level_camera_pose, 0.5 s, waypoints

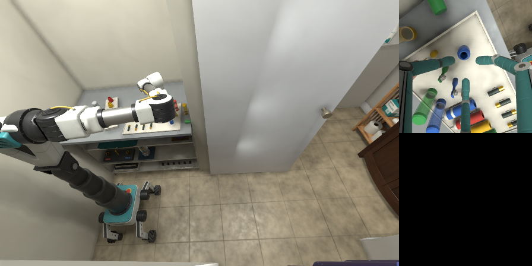R -306 905 828, 0 100 -1, -86 -1 -51, 43, tips 0 -28 200, 24 14 200, -24 14 199. Base. Camera 998, -8 81 59, 100 9 0
R423726457500600499414499449043t500500500i500500500m500500500 B500500500

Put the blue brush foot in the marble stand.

R426741457500600500414500449043
